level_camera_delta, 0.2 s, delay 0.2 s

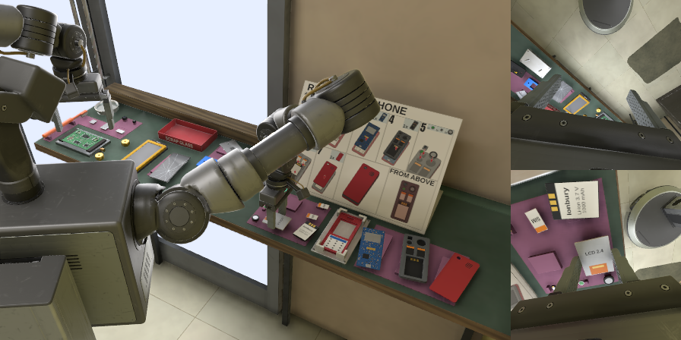R 45 909 962, 0 100 0, -51 0 -86, 50. L -410 611 971, 0 100 0, -100 0 -6, 110. Base. Camera 941, -1 61 79, 100 1 0

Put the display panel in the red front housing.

R531481495500469500499 L500500500 B500500500
